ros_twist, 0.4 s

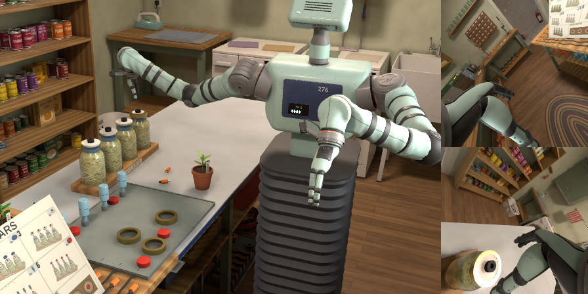R -153 -769 260, -7 15 -99, -88 -47 -1, 81, tips 12 -10 103, 18 89 104, 4 89 105. L 554 109 323, 0 0 -100, -100 0 0, 81, tips 13 10 103, 18 -89 104, 3 -90 105. Base. Camera 1678 261 901, -87 -31 -39, -34 94 2

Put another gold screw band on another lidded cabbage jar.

right_twist: {linear: {x: 0.080, y: -0.028, z: 0.011}, angular: {x: -0.03, y: -0.04, z: 0.36}}
right_gripper: {position: 0.081}
right_thumb: {thumb_x: 0.000, thumb_y: 0.000, thumb_z: 0.000}
right_index: {index_x: 0.000, index_y: 0.000, index_z: 0.000}
right_middle: {middle_x: 0.000, middle_y: 0.000, middle_z: 0.000}
left_twist: {linear: {x: 0.000, y: 0.000, z: 0.000}, angular: {x: 0.00, y: 0.00, z: 0.00}}
left_gripper: {position: 0.081}
left_thumb: {thumb_x: 0.000, thumb_y: 0.000, thumb_z: 0.000}
left_index: {index_x: 0.000, index_y: 0.000, index_z: 0.000}
left_middle: {middle_x: 0.000, middle_y: 0.000, middle_z: 0.000}
cmd_vel: {linear: {x: 0.000, y: 0.000}, angular: {z: 0.000}}
